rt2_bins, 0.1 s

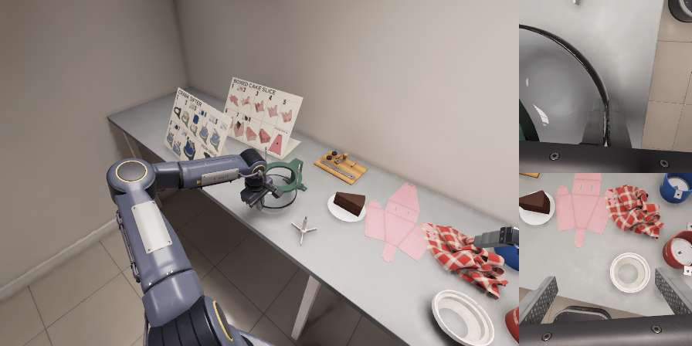R 460 -197 359, 49 9 -87, 18 -98 0, 110. L 499 367 61, 15 -2 -99, -98 16 -15, 3. Base. Head 35 42. Camera 41 49 724, 61 43 -67, 57 -82 0

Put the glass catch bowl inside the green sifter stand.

0 128 128 128 128 128 128 0 128 128 128 128 129 128 208 128 128 128 128 128
